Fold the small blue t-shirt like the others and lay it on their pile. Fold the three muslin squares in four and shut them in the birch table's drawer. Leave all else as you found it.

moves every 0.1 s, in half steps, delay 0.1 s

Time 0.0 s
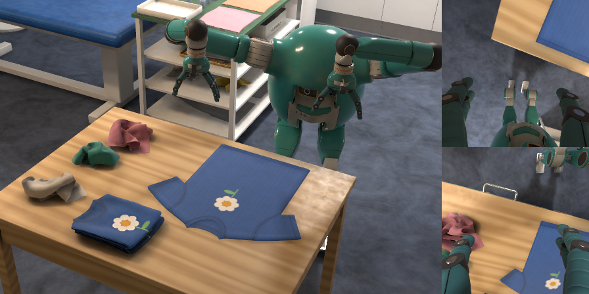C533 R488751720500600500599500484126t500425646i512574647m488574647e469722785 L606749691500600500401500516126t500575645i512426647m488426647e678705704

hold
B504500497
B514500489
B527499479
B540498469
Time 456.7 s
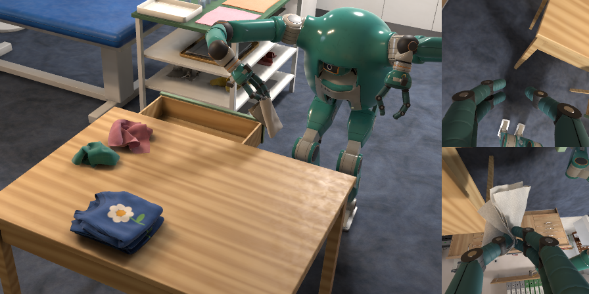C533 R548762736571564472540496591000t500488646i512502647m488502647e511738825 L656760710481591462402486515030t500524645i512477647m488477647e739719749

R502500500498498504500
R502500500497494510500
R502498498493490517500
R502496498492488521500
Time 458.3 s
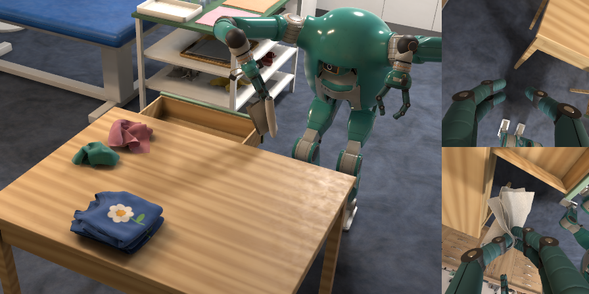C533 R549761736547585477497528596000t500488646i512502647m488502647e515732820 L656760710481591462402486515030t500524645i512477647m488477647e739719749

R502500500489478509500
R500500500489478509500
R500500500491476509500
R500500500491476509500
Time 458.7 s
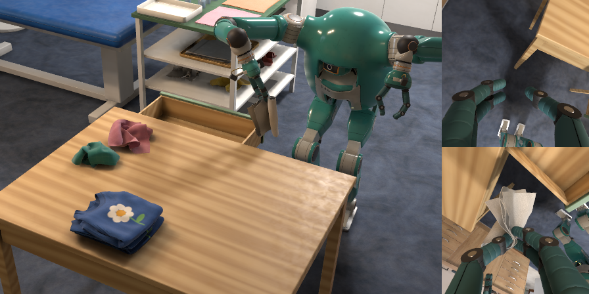C533 R549761736545587477479535591000t500488646i512502647m488502647e515732819 L656760710481591462402486515030t500524645i512477647m488477647e739719749

R502500500489478509500
R500500500489478509500
R500498500493482509500
R500500500495486506500
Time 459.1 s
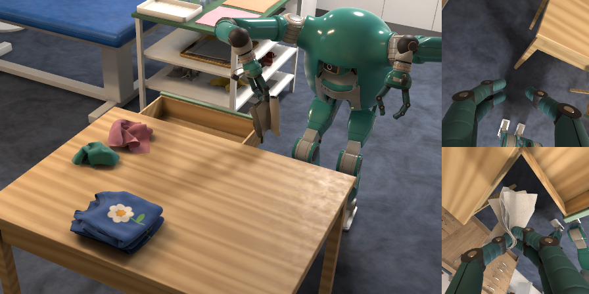C533 R549761736543588478462539584000t500488646i512502647m488502647e515732819 L656760710481591462402486515030t500524645i512477647m488477647e739719749

R500500500
hold
hold
hold
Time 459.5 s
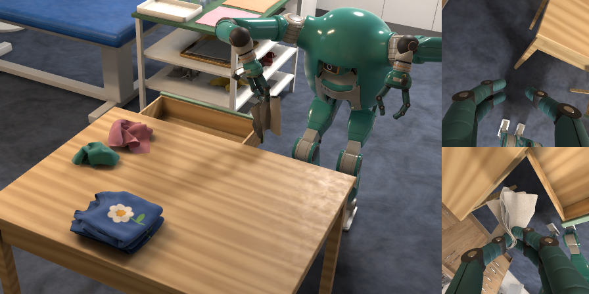C533 R549761736542588479457540581000t500488646i512502647m488502647e515732819 L656760710481591462402486515030t500524645i512477647m488477647e739719749

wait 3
R500500500496496502500
R500500500494490504500
R500500500493486509500
R500500500489482511500
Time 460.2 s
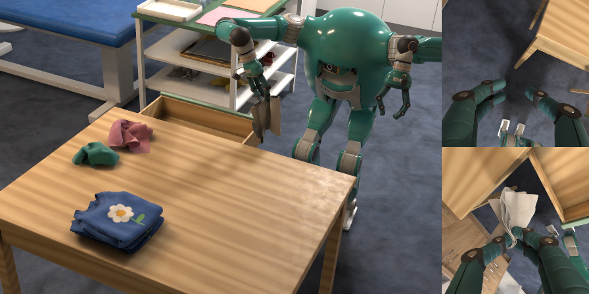C533 R549761736541589478453541578000t500488646i512502647m488502647e515732819 L656760710481591462402486515030t500524645i512477647m488477647e739719749

R502498502487480511500
R500500502487480513500
R500500500489480513500
R502500500489480511500
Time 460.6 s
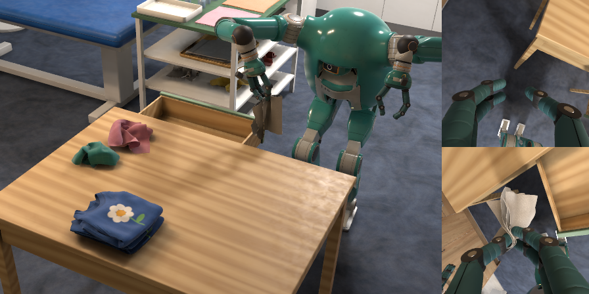C533 R549761736536590476440542568000t500488646i512502647m488502647e515732820 L656760710481591462402486515030t500524645i512477647m488477647e739719749

R502498500487480511500
R500498500487480513500
R500500502489480513500
R500500502489482511500
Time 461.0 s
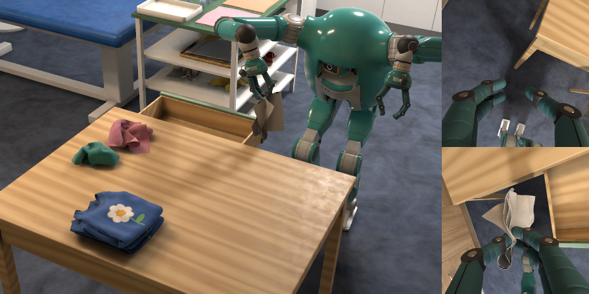C533 R549761736531591472425541552000t500488646i512502647m488502647e514732821 L656760710481591462402486515030t500524645i512477647m488477647e739719749

R500500500491484509500
R500500500493488507500
hold
hold
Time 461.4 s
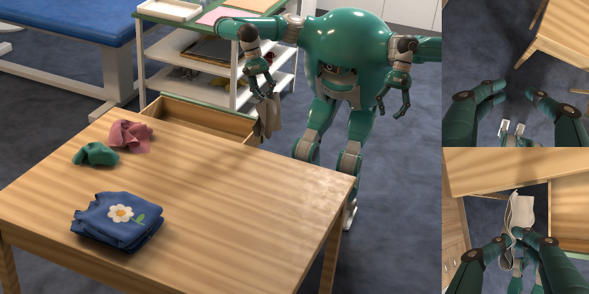C533 R549761736529591470418540541000t500488646i512502647m488502647e514732821 L656760710481591462402486515030t500524645i512477647m488477647e739719749

hold
hold
hold
hold
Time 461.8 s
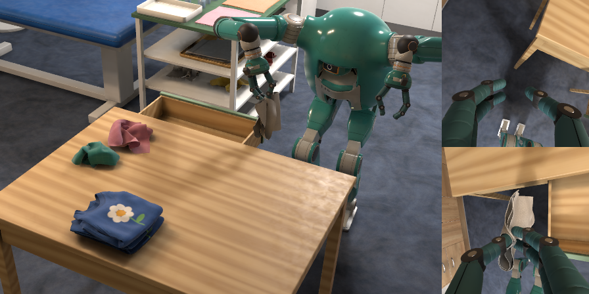C533 R549761736529591470418540542000t500488646i512502647m488502647e514732821 L656760710481591462402486515030t500524645i512477647m488477647e739719749

hold
hold
hold
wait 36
R500500500506504501500
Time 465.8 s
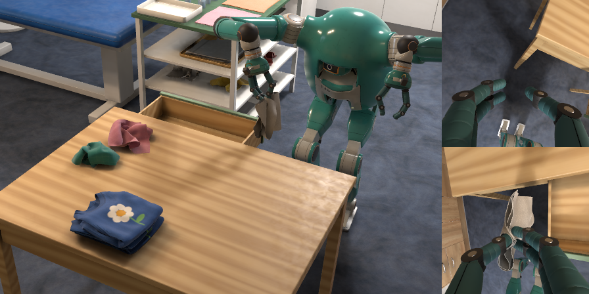C533 R549761736529591470418540542000t500488646i512502647m488502647e514732821 L656760710481591462402486515030t500524645i512477647m488477647e739719749

R500500500510510501500e509488487
R502500498516514501500
R502500498522518500500
R502500498524520500500
